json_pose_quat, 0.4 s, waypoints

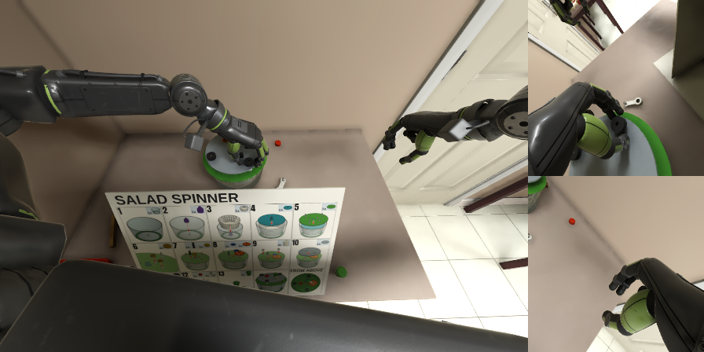R 453 -267 197, -1 0 -100, 90 45 -1, 33, tips 15 23 124, 24 71 125, 7 70 125, -10 40 66, -21 39 60. L 413 102 140, 1 1 -100, -19 98 0, 31, tips 15 -24 124, 24 -69 126, 7 -70 125, -10 -40 66, -21 -39 59. Base. Head 9 56. Camera 92 10 560, 55 8 -83, 15 -99 0
{"right": {"position": [0.453, -0.267, 0.197], "rotation": [0.002, -0.527, -0.850, 0.002], "gripper": 0.033, "thumb": [0.015, 0.023, 0.124], "index": [0.024, 0.071, 0.125], "middle": [0.007, 0.070, 0.125], "ring": [-0.010, 0.040, 0.066], "little": [-0.021, 0.039, 0.060]}, "left": {"position": [0.413, 0.102, 0.140], "rotation": [0.005, -0.095, 0.995, 0.003], "gripper": 0.031, "thumb": [0.015, -0.024, 0.124], "index": [0.024, -0.069, 0.126], "middle": [0.007, -0.070, 0.125], "ring": [-0.010, -0.040, 0.066], "little": [-0.021, -0.039, 0.059]}, "base": [0.000, 0.000, 0.000], "head": [0.150, 0.978]}

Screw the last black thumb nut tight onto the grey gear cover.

{"right": {"position": [0.453, -0.268, 0.197], "rotation": [0.002, -0.526, -0.851, -0.002], "gripper": 0.034, "thumb": [0.015, 0.022, 0.124], "middle": [0.007, 0.071, 0.125]}, "left": {"position": [0.412, 0.101, 0.140], "rotation": [0.004, -0.349, 0.937, 0.002], "middle": [0.006, -0.069, 0.125], "ring": [-0.010, -0.041, 0.065], "little": [-0.021, -0.040, 0.059]}, "head": [0.156, 0.977]}
